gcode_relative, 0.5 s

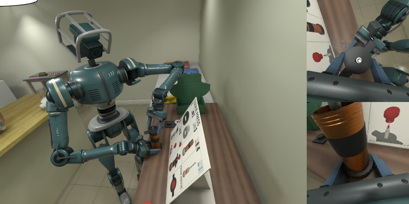R 373 124 15, 20 88 -43, 97 -23 0, 67. L 373 129 148, 9 -42 -90, -97 -24 1, 63. Base. Camera 919 -199 698, -73 47 -50, 60 79 -13

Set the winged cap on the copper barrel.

T1 G91 G1 X0.0 Y0.0 Z0.0 A0.0 B0.0 C0.0 S56.1
T2 G91 G1 X-0.2 Y-0.1 Z-9.6 A0.0 B0.0 C0.0 S56.7
